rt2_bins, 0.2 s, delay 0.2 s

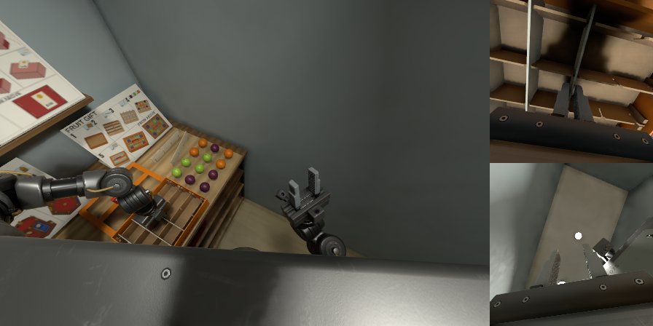R 286 -109 482, 18 30 94, -56 82 -15, 40. L 301 374 61, 0 -1 -100, 91 -41 0, 10. Base. Camera 121 4 783, 56 3 -83, 5 -100 0

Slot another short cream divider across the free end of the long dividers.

0 128 128 128 128 128 128 162 139 138 150 128 128 117 232 128 128 128
